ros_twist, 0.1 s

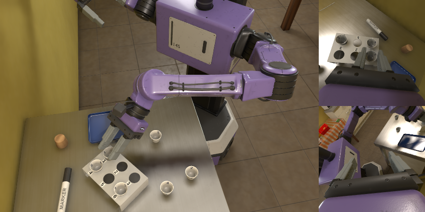R 362 -168 234, -7 85 -53, 97 -7 -23, 94. L 683 69 70, 75 -16 -64, -20 -98 0, 34. Camera 923 400 737, -52 -36 -78, -56 83 0

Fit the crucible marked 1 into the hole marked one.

right_twist: {linear: {x: 0.000, y: 0.000, z: 0.000}, angular: {x: 0.00, y: 0.00, z: 0.00}}
right_gripper: {position: 0.094}
left_twist: {linear: {x: 0.002, y: -0.001, z: -0.018}, angular: {x: 0.00, y: 0.00, z: 0.00}}
left_gripper: {position: 0.028}
